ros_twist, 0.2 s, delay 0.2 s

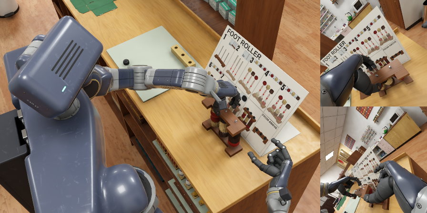R 521 -119 1043, -10 100 0, 100 10 0, 50, tips 15 3 124, 15 91 125, 6 44 75, -10 40 66, -21 39 60. L 509 82 1025, 1 0 -100, -99 -13 -1, 47, tips 15 -16 124, 23 -78 125, 6 -78 125, -10 -40 65, -21 -39 57. Base. Camera 90 -535 1972, 18 60 -78, 91 -40 -10

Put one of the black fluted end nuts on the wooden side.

right_twist: {linear: {x: 0.000, y: 0.001, z: 0.037}, angular: {x: 0.00, y: 0.00, z: 0.00}}
right_gripper: {position: 0.050}
right_thumb: {thumb_x: 0.000, thumb_y: 0.000, thumb_z: 0.000}
right_index: {index_x: 0.000, index_y: 0.000, index_z: 0.000}
right_middle: {middle_x: 0.000, middle_y: 0.000, middle_z: 0.000}
right_ring: {ring_x: 0.000, ring_y: 0.000, ring_z: 0.000}
right_little: {little_x: 0.000, little_y: 0.000, little_z: 0.000}
left_twist: {linear: {x: -0.002, y: -0.005, z: 0.041}, angular: {x: 0.00, y: 0.00, z: 0.00}}
left_gripper: {position: 0.048}
left_thumb: {thumb_x: 0.000, thumb_y: 0.000, thumb_z: 0.000}
left_index: {index_x: 0.000, index_y: 0.000, index_z: 0.000}
left_middle: {middle_x: 0.000, middle_y: 0.000, middle_z: 0.000}
left_ring: {ring_x: 0.000, ring_y: 0.000, ring_z: 0.000}
left_little: {little_x: 0.000, little_y: 0.000, little_z: 0.000}
cmd_vel: {linear: {x: 0.000, y: 0.000}, angular: {z: 0.00}}
